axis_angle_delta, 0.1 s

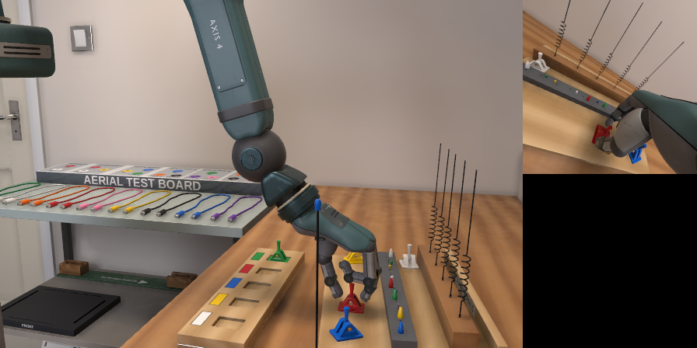R 160 -594 36, 13 -6 -99, -4 -100 5, 14, tips 15 26 124, 15 66 125, 7 43 74. Base. Camera -522 -756 342, 90 40 -19, 40 -92 -1

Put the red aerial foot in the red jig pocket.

position: 0.0 0.0 0.0; rotation: 0.41 -0.54 -0.73 0.7; gripper: 1.3; thumb: 0.0 0.0 0.0; index: 0.0 0.0 0.0; middle: 0.0 0.0 0.0
base: 0.0 0.0 0.0
